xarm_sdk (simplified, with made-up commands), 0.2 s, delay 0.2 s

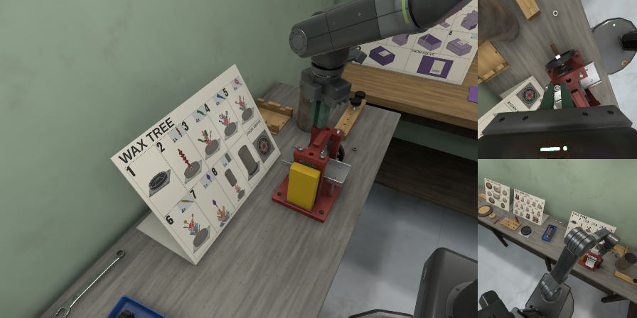R 496 -235 183, 0 0 -100, -91 42 0, 12. Camera 327 355 626, 42 -59 -69, -84 -54 -5
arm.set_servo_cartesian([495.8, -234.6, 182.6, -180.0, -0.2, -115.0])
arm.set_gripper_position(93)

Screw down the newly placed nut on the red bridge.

arm.set_servo_cartesian([495.6, -234.9, 181.7, -180.0, -0.2, -169.6])
arm.set_gripper_position(47)
